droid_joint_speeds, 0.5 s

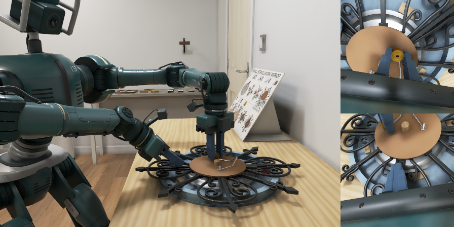R joints 89 19 -104 108 -141 46 65, 476 96 848, 51 56 -65, 74 -67 0, 0. L joints 90 33 -91 77 -89 90 -160, 550 187 856, 0 0 -100, 40 91 0, 24. Torso joints 288. Base. Camera 852 -571 1148, -50 84 -20, 86 51 -3

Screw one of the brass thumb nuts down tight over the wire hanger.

[0.00, 0.00, 0.00, 0.00, 0.00, 0.00, 0.00, 1.00, 0.03, 0.00, -0.05, 0.00, 0.03, -0.03, -0.03, 0.65, 0.000, 0.000, 0.000, 0.000]
